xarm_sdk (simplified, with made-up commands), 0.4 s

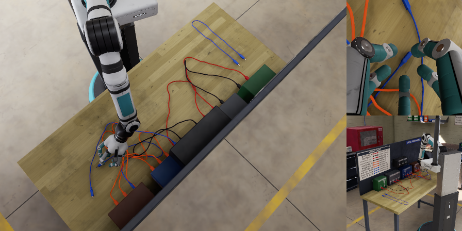R 624 -206 95, 30 -61 -74, -95 -22 -21, 41, tips 0 -29 147, 27 -9 147, 16 23 147, -17 23 147, -27 -8 146. Base. Camera 894 -44 1351, -27 15 -95, 37 93 4
arm.set_servo_cartesian([624.0, -206.5, 95.4, -164.1, -40.1, -87.4])
arm.set_gripper_position(222)
arm.move_thumb(0.0, -28.8, 146.6)
arm.move_index(27.3, -8.7, 146.7)
arm.move_middle(16.4, 22.9, 146.8)
arm.move_ring(-16.8, 23.5, 146.5)
arm.move_little(-27.5, -8.4, 146.4)
base.move(0.0, 0.0, 0.0)

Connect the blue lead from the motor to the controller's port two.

arm.set_servo_cartesian([629.5, -241.2, 68.0, -164.4, -39.6, -100.9])
arm.set_gripper_position(225)
arm.move_thumb(0.0, -28.9, 146.5)
arm.move_index(27.9, -8.6, 146.6)
arm.move_middle(16.5, 22.9, 146.8)
arm.move_ring(-17.2, 23.5, 146.7)
arm.move_little(-27.7, -8.4, 146.6)
